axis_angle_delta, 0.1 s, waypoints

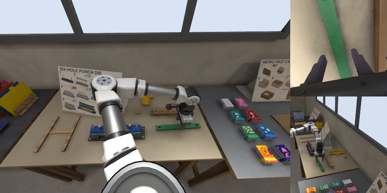R 588 -215 48, 0 0 -100, 100 3 0, 54. Base. Camera 251 -3 612, 71 -2 -71, -3 -100 0

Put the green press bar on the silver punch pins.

position: 0.1 -0.1 -1.4
base: 0.0 0.0 0.0
